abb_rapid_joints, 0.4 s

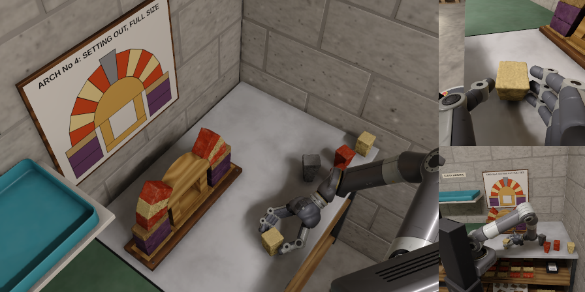R joints 62 57 42 116 -1 64 -64, 443 39 63, -13 86 -49, 99 15 0, 63, tips 0 -44 176, 30 42 178, 0 42 178, -30 41 178. Torso joints 733. Base. Camera -118 476 1376, 59 -25 -77, -40 -92 -1
MoveAbsJ [61.7,57.0,42.2,116.2,-0.5,64.2,-63.6], vmax, fine, tool0;
g_MoveTo 62.7;
Set_thumb [0.0,-44.4,175.7];
Set_index [30.3,41.6,178.4];
Set_middle [0.0,41.6,178.4];
Set_ring [-30.3,41.1,178.5];
Set_torso [732.9];
Set_base [0.0,0.0,0.0];

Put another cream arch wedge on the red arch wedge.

MoveAbsJ [61.1,58.0,41.8,116.5,0.0,62.2,-63.4], vmax, fine, tool0;
g_MoveTo 32.6;
Set_thumb [0.0,-22.7,171.5];
Set_index [30.3,28.0,176.0];
Set_middle [0.0,27.6,176.0];
Set_ring [-30.3,26.7,176.1];
